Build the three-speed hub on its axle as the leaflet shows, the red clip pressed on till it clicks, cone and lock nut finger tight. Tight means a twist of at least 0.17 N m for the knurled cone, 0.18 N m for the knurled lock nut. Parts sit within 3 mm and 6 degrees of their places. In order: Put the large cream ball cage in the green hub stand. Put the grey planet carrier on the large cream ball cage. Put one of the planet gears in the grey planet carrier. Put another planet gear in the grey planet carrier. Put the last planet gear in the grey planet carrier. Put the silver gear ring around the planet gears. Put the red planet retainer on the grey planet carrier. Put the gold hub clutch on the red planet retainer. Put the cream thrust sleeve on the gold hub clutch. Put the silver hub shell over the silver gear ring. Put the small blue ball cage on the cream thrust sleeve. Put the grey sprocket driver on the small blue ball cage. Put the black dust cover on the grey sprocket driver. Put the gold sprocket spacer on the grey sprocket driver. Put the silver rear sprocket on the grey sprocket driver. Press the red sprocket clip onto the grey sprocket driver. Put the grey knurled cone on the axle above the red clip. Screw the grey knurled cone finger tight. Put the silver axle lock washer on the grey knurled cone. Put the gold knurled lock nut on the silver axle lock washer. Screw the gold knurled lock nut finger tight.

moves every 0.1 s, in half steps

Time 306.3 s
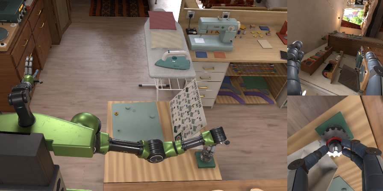C546 R622829465500600499470499405026t500478645i512520646m488521647e534800438 L342772570503468595501595532126t500575645i512426647m488426647e339847468

R497494500503388500500m500494499
R497494500503402500500
R497494500503428500500t500504500i500495500m500495500
R497496500503476500500t500499500i500495500m500501500
R494496499502524499500i500495500m500501500
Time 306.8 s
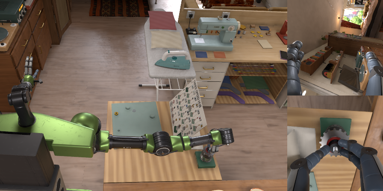C546 R622829465500600500519500402018t500481645i512515647m488517647e540781438 L342772570503468595501595532126t500575645i512426647m488426647e339847468

R496498498502562499500t500503499i500498499m500497499
R497498500500592500500t500507498i500496498m500494498
R497498500500612500500t500510497i500494497m500492498
R497498500500626500500t500509497m500492498
R497498500502632499500m500491497
